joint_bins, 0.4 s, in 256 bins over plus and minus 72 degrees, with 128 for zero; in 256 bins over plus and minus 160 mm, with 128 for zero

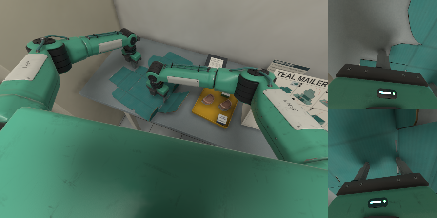R joints 68 -2 -100 74 70 -76 104, 518 134 15, 1 0 -100, -40 -92 0, 80. L joints 70 35 -93 57 81 -69 3, 716 342 12, 2 3 -100, -39 -92 -3, 0. Torso joints 717. Base. Camera 115 14 687, 44 10 -89, 21 -98 0

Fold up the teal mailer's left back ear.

128 128 128 128 128 128 128 186 128 129 128 132 127 127 133 0 128 128 128 128
